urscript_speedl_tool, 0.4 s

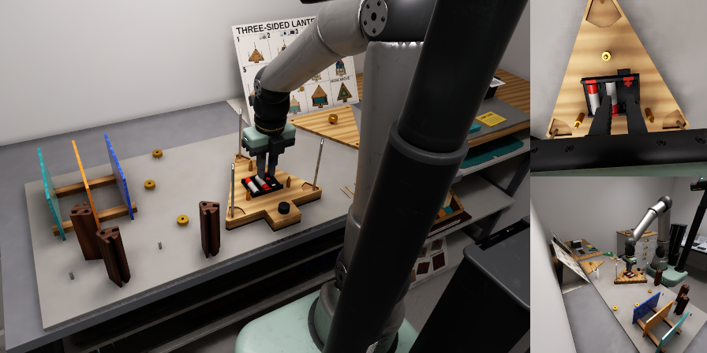R 36 581 732, 0 100 0, 88 0 48, 17. Base. Camera 660, 4 63 77, 100 -6 0

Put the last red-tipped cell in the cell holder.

speedl(in_tool([0.022, 0.212, -0.054, 0.00, 0.00, 0.00]), a=5)
rq_move(190)
set_base([0.000, 0.000, 0.000])
